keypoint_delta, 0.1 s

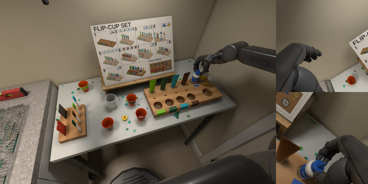R 352 492 554, 0 100 0, -32 0 95, 19, tips 15 30 124, 24 65 125, 6 63 125, -10 43 56, -22 42 51. L -262 104 455, 0 100 0, 29 0 -96, 96, tips 15 12 123, 21 -106 124, 4 -106 125, -13 -107 122, -28 -104 102. Base. Head -17 50. Camera 617, 0 77 63, 100 0 0

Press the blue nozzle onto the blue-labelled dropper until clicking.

R500498500495501513504501485t503528490i498485495m499487494r500500500l500500500 L500500499500500501500500501 B500500500 E500500
